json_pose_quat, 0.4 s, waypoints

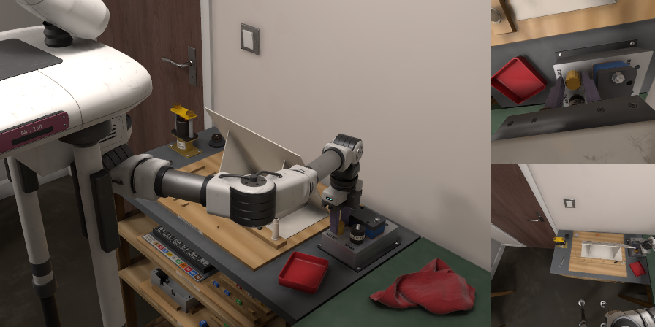R 713 -316 79, 0 0 -100, 100 1 0, 34. Base. Camera -409 -1055 1018, 63 60 -50, 69 -72 0
{"arm": {"position": [0.713, -0.316, 0.079], "rotation": [0.001, -0.704, -0.710, 0.000], "gripper": 0.034}, "base": [0.000, 0.000, 0.000]}

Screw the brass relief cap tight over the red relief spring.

{"arm": {"rotation": [0.001, -0.660, -0.752, 0.000], "gripper": 0.000}, "base": [0.000, 0.000, 0.001]}
